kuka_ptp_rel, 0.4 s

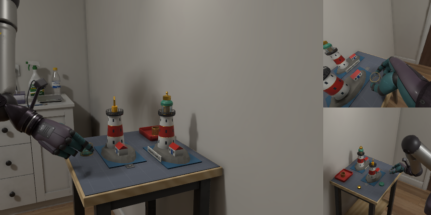R joints -32 54 -43 135 -2 -54 103, 511 -73 67, 69 34 -64, 44 -90 0, 17, tips 15 24 124, 15 68 125, 6 45 64, -10 41 58, -22 41 52. Torso joints 660. Base. Camera 469 -854 346, 31 92 -22, 95 -32 1

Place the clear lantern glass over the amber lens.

PTP_REL {A1 -6.43, A2 -17.24, A3 -6.90, A4 -2.39, A5 -10.77, A6 15.04, A7 -3.11}
GRIP(2.1)
